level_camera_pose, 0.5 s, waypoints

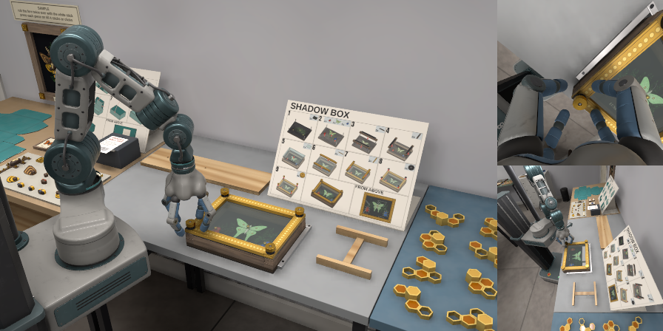R -185 772 1101, 1 100 -2, 87 -2 -49, 66, tips 0 -43 157, 41 0 157, 0 41 158, -42 0 158. Base. Camera 846, -2 48 88, 100 4 0
R454693525501600498587498451066t500500500i500500500m500500500r500500500 B500500500

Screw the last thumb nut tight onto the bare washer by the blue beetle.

R454689525501600498590498456070t500498500i504500500m500503500r498500500
